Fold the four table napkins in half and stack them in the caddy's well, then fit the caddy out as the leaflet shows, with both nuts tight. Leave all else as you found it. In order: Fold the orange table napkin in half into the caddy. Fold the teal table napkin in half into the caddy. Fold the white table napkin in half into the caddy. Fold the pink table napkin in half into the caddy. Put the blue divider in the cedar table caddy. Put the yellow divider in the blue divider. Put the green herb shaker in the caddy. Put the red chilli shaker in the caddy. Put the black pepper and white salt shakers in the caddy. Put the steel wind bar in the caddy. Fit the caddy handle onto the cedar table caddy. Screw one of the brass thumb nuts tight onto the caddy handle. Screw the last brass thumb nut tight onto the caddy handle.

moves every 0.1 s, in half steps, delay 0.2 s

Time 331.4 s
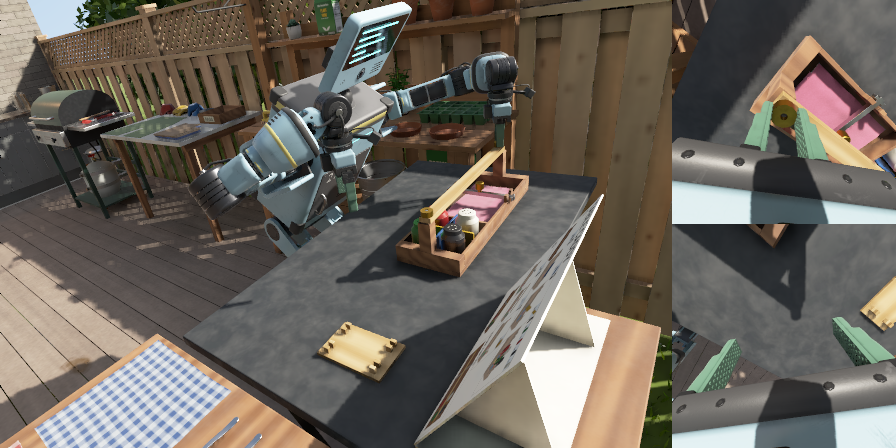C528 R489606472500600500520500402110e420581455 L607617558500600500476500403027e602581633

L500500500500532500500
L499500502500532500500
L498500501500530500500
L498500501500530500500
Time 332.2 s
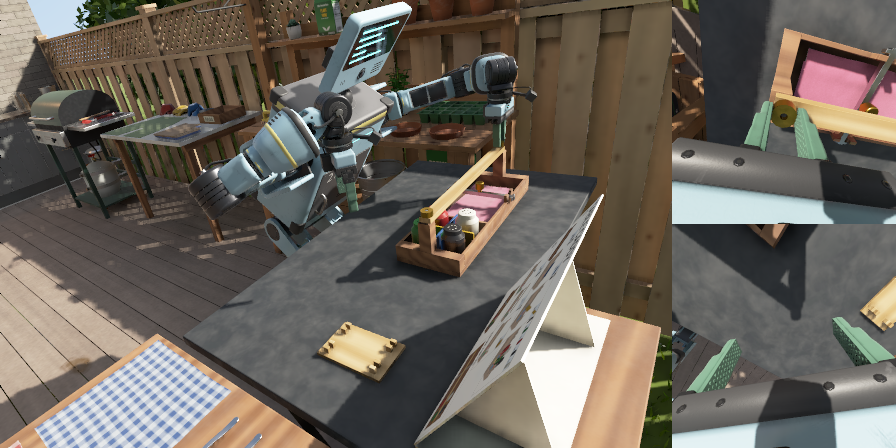C528 R489606472500600500520500402110e420581455 L607617558500600500433500426027e602583632

L500500500500526500500
hold
L500500500500504500500
hold
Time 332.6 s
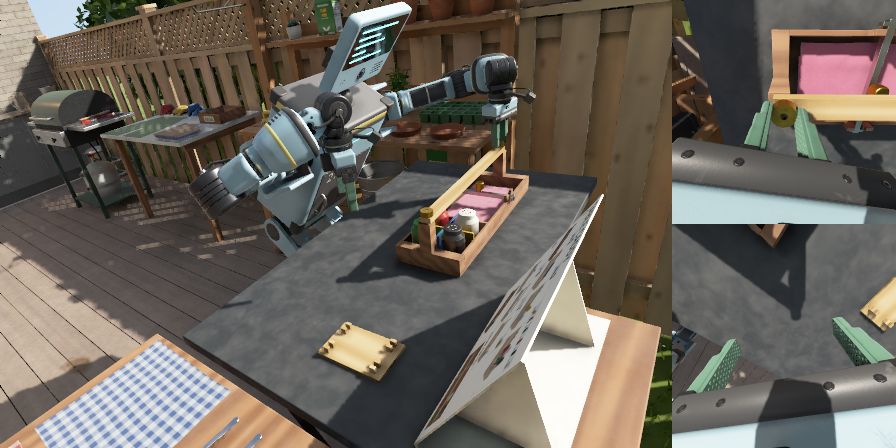C528 R489606472500600500520500402110e420581455 L607617558500600500420501439027e602583632

hold
L500500500500514500500
L500500500500546500500
L498500499499570502500
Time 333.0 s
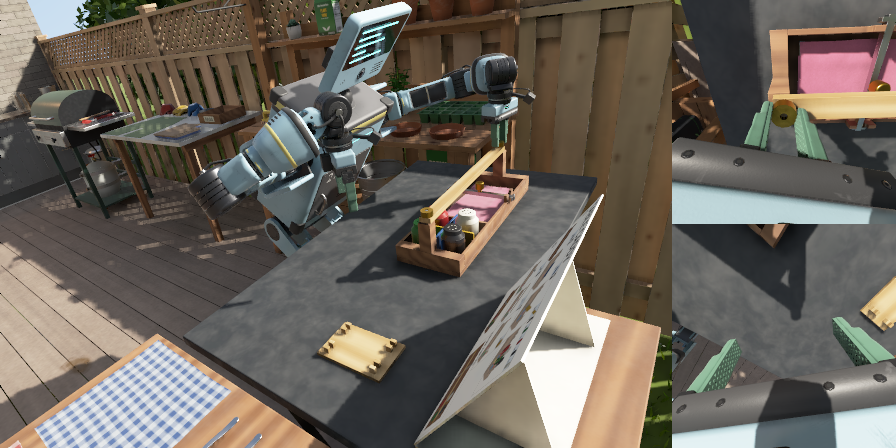C528 R489606472500600500520500402110e420581455 L607617558500600500419501441027e602583632

L498500499499578502500
L498500499500580500500
L500500500500580500500
L500500500499580502500
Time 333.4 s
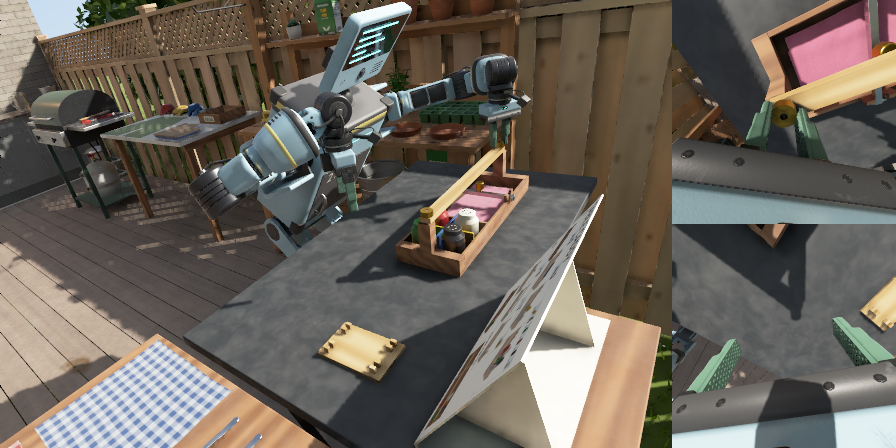C528 R489606472500600500520500402110e420581455 L607617558500600500401500488027e602585632

L500500500499578502500
L500500500501580502500
L500500500502580501500
L500500500499578502500
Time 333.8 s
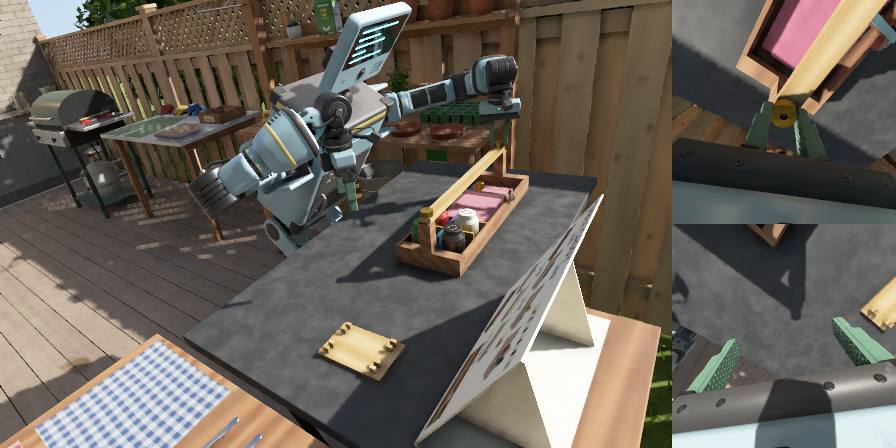C528 R489606472500600500520500402110e420581455 L607617558500600500411500545027e603587631

L500500500499578502500
L500500500500580500500
L500500500500580500500
L500500500499580502500
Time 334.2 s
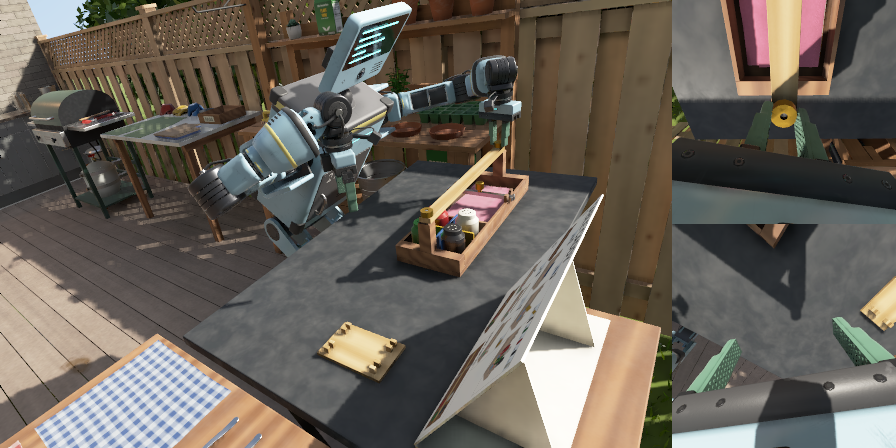C528 R489606472500600500520500402110e420581455 L606617558500600500451500587027e603588631

L500500500499578502500
L500500500500580500500
L500500500500580500500
L500500500500580500500
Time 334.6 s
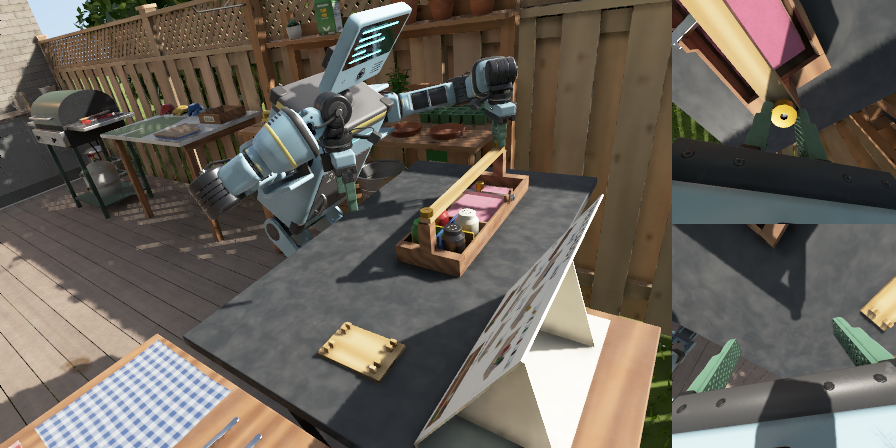C528 R489606472500600500520500402110e420581455 L606617558500600500507500600027e603590630

L500500500500580500500
L500500500501580502500
L500500500501578502500
L500500500500576500500
